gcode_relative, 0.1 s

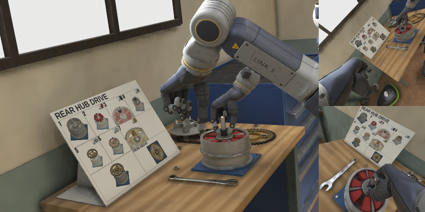R 421 -51 111, 1 26 -97, 100 -1 0, 8, tips 14 32 124, 15 64 125, 7 45 63, -10 43 56, -22 41 51. L 393 420 283, 0 0 -100, -77 64 0, 17, tips 15 -24 124, 15 -70 126, 6 -43 74, -10 -40 66, -21 -39 59. Base. Camera 171 1263 544, 32 -92 -24, -95 -29 -12

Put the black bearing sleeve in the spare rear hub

T1 G91 G1 X0.0 Y0.0 Z0.0 A0.0 B0.0 C0.0 S7.7
T1 M100 (thumb) -0.5 -3.6 0.5
T1 M100 (index) -0.5 3.6 0.5
T2 G91 G1 X0.0 Y0.0 Z0.0 A0.0 B0.0 C0.0 S17.2
